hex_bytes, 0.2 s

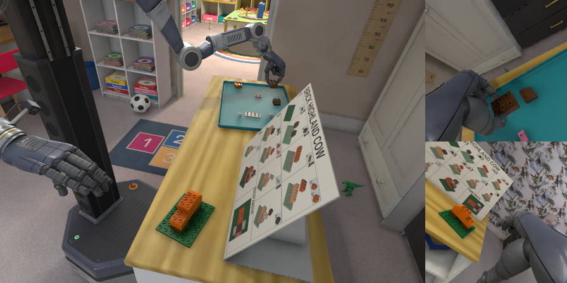R -241 384 335, 42 90 -14, 89 -43 -14, 96, tips 15 -12 123, 21 106 124, 4 106 125, -13 107 122, -28 104 102. L 302 437 1053, 1 100 1, -100 1 -1, 14, tips 15 -26 124, 16 -67 125, 7 -43 68, -9 -40 60, -21 -39 55. Base. Camera 1311, 3 61 80, 100 -6 0

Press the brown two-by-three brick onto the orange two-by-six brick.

800800800800800800000800800800800800800800800800800800800800800800A3691D7E17EA7FB875FFF8008008008008008008008007EE7FA7FA7EF7FD7FE7F0800800800
